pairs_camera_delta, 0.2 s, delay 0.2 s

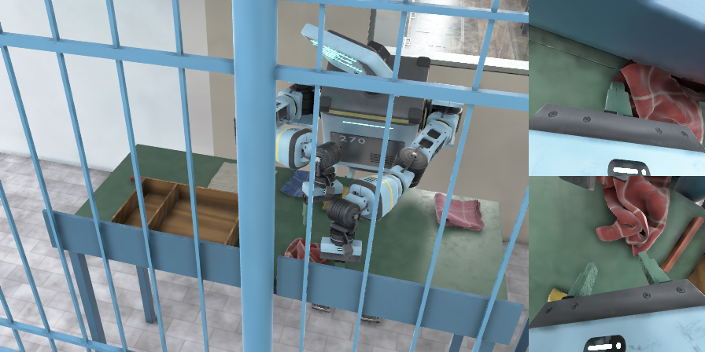R 164 132 1678, -6 92 40, -94 8 -33, 75. L 211 298 1583, -3 96 28, -98 -8 16, 0. Base. Camera 1170, 0 -82 -58

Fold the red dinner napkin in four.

R: position x=+0 y=+0 z=+0 | L: position x=+13 y=-1 z=+7 rotation rx=+0.4 ry=+1.2 rz=-0.8 | base forward=+0 left=+0 turn_left=+0.0
